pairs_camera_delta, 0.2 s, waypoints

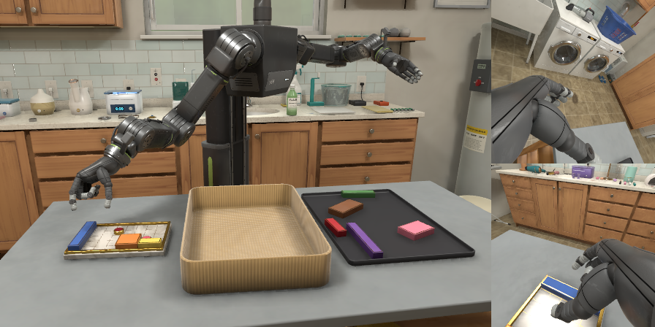R -345 92 836, 10 94 -33, -99 5 -16, 38, tips 12 4 104, 13 74 105, 6 37 62, -8 34 55, -18 33 50. L 553 -320 1285, -9 59 -80, -94 -33 -14, 81, tips 13 10 103, 18 -89 104, 3 -89 105, -11 -90 102, -24 -88 86. Base. Camera 1221, -1 -96 -29

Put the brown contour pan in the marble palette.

R: position x=+123 y=-29 z=+25 rotation rx=+0.4 ry=-23.8 rz=-7.4 thumb thumb_x=+0 thumb_y=+0 thumb_z=+0 index index_x=+0 index_y=-1 index_z=+0 middle middle_x=+0 middle_y=+0 middle_z=-1 ring ring_x=+0 ring_y=+0 ring_z=+0 little little_x=+0 little_y=+0 little_z=-1 | L: position x=+1 y=+0 z=+0 | base forward=+1 left=+0 turn_left=+0.1
